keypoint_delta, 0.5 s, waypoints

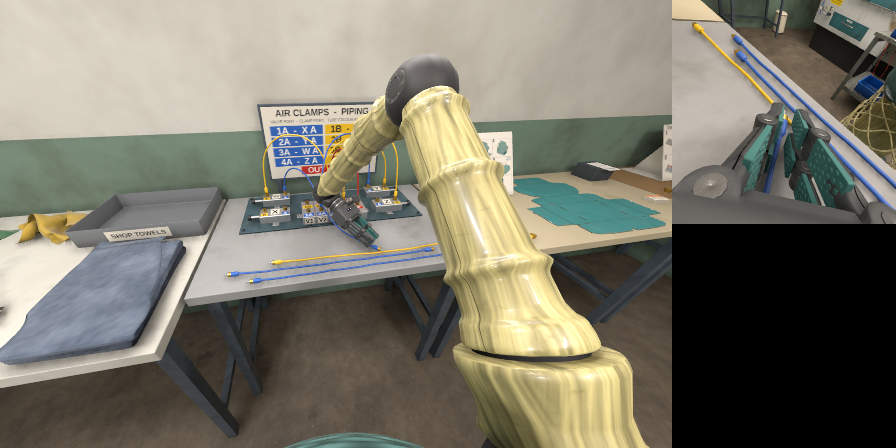R 115 474 605, 68 47 -56, -63 0 -77, 13. Base. Head -18 34. Camera 510, 0 57 82, 100 0 0

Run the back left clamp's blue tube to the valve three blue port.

R501503500504502506494501494 B500500500
